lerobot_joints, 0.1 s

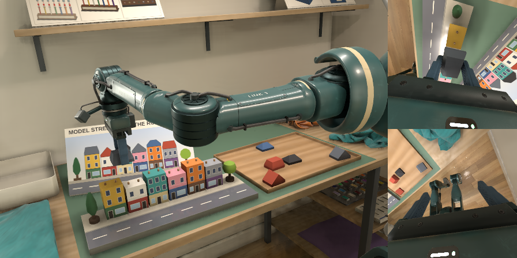R joints 136 66 -107 118 122 -98 60, 346 -261 1098, 1 12 -99, -12 -99 -12, 110. L joints 103 102 -90 72 84 -101 -105, 248 704 960, -1 0 -100, 96 27 -1, 43. Torso joints 349. Base. Camera -555 619 1290, 94 -13 -32, -16 -98 -7
{"right_j1.pos": 136.0, "right_j2.pos": 66.0, "right_j3.pos": -107.2, "right_j4.pos": 117.6, "right_j5.pos": 122.0, "right_j6.pos": -98.0, "right_j7.pos": 59.7, "right_grip.pos": 100, "left_j1.pos": 102.6, "left_j2.pos": 102.0, "left_j3.pos": -90.2, "left_j4.pos": 71.8, "left_j5.pos": 83.6, "left_j6.pos": -101.1, "left_j7.pos": -105.3, "left_grip.pos": 39, "t1.pos": 349.4, "forward.pos": 0.0, "left.pos": 0.0, "turn_left.pos": 0.0}

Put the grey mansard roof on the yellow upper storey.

{"right_j1.pos": 136.0, "right_j2.pos": 66.0, "right_j3.pos": -107.2, "right_j4.pos": 117.5, "right_j5.pos": 122.0, "right_j6.pos": -98.1, "right_j7.pos": 59.7, "right_grip.pos": 100, "left_j1.pos": 100.2, "left_j2.pos": 102.0, "left_j3.pos": -94.3, "left_j4.pos": 68.5, "left_j5.pos": 85.4, "left_j6.pos": -94.7, "left_j7.pos": -108.1, "left_grip.pos": 30, "t1.pos": 349.3, "forward.pos": 0.0, "left.pos": 0.0, "turn_left.pos": 0.0}
